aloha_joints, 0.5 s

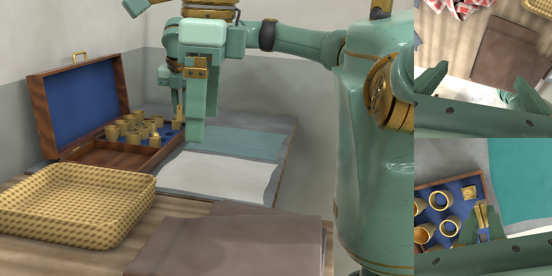R joints 110 50 -94 93 -137 123 -84, 559 -328 91, -3 -21 -98, -99 11 1, 16. L joints 20 129 7 115 162 -101 55, 396 386 259, 0 0 -100, 0 -100 0, 110. Torso joints 201. Base. Camera 317 954 411, 12 -95 -29, -99 -14 5
[0.347, 2.251, 0.124, 2.014, 2.823, -1.768, 0.967, 1.00, 1.917, 0.867, -1.642, 1.624, -2.391, 2.145, -1.460, 0.14, 0.201, 0.000, 0.000, 0.000]

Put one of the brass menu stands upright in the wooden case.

[0.348, 2.250, 0.123, 2.013, 2.823, -1.769, 0.966, 1.00, 1.861, 0.756, -1.632, 1.507, -2.390, 2.087, -1.432, 0.09, 0.201, 0.000, 0.000, 0.000]
